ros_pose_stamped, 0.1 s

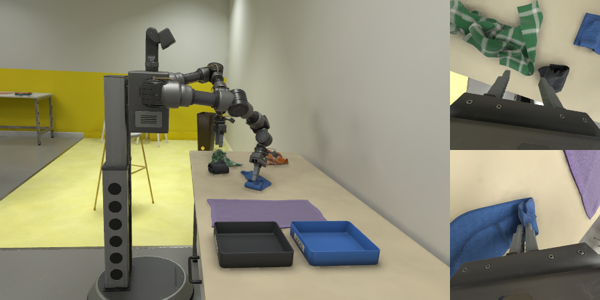R 551 -152 863, -25 -34 -91, -54 -73 42, 5. L 418 216 957, 0 0 -100, 18 -98 0, 60. Base. Camera 139 -1819 1385, 15 96 -22, 99 -14 5
right_pose: {position: {x: 0.5510, y: -0.1524, z: 0.8634}, orientation: {x: 0.929, y: -0.303, z: -0.066, w: 0.204}}
right_gripper: {position: 0.0047}
left_pose: {position: {x: 0.4176, y: 0.2156, z: 0.9573}, orientation: {x: 0.996, y: 0.088, z: 0.000, w: 0.002}}
left_gripper: {position: 0.0600}
base: {forward: 0.0000, left: 0.0000, turn_left: 0.000}

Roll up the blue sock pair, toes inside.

right_pose: {position: {x: 0.5556, y: -0.1464, z: 0.8531}, orientation: {x: 0.926, y: -0.302, z: -0.068, w: 0.214}}
right_gripper: {position: 0.0063}
left_pose: {position: {x: 0.4176, y: 0.2153, z: 0.9573}, orientation: {x: 0.996, y: 0.088, z: 0.000, w: 0.002}}
base: {forward: -0.0002, left: 0.0000, turn_left: 0.000}
